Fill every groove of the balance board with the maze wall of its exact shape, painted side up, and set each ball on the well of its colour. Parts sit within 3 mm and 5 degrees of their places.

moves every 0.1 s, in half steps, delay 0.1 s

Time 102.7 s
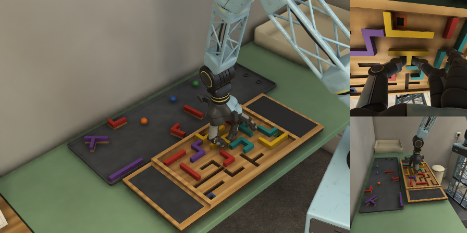C537 R521793593508599507576490564009t500483676i530601673m500516678r470602673e537620541

Rt500499500r500499501
R500500500t500498500m500500499r500501499
Rt500497500m500503500
Rt500497500m500503500r500502498
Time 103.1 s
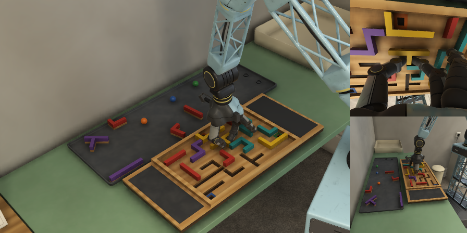C537 R521793593505600508576491564012t500482676i530601673m500518679r470600675e539620542

hold
Rr500503498
Rr500504497
R500498500
R500488500r500505496
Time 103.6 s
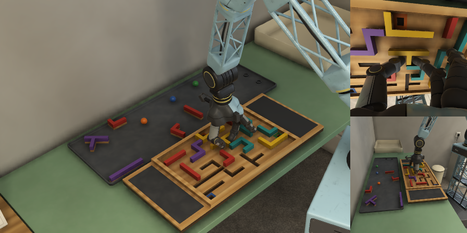C537 R521793593506600508576491564018t500479676i530601673m500520679r470599676e539620542

R499476504r500505496
R490472519500498500500i500507496r500515490
R482476538t500498500i500515491r500518488
R468486564499496499500i500516489m500501499r500517489
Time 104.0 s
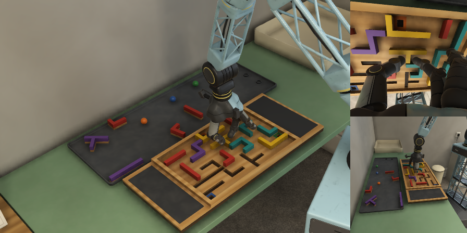C537 R520789594505600508576491565018t500479676i530602673m500520679r470600675e540618540

R460496587499494499500t500498500i500515489r500517487
R450502605499494499500i500510492r500513490
R448502614500494500500i500507495r500507494
R445500617500494500500r500504496
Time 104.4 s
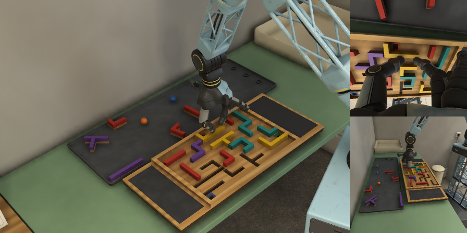C537 R512787611506600507573491567020t500477676i530621660m500521678r470620661e538623547

R445500617499494501500r500503497e487554565
R448506611499492501500i500501499e490556565
R452512601r500503497e488558558
R463522578501496501500r500503497e487558548
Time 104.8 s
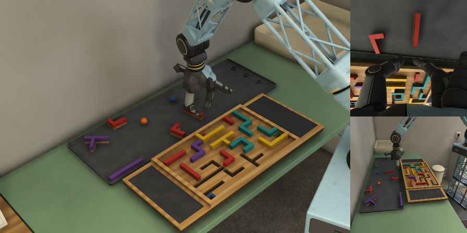C537 R501787635506600506570492571021t500477676i530624657m500521678r470621660e534635560

R472530554501496501500e486550537
R488528530r500503497e490534524
R494520511e494518511
R499510501r500503497e499506504
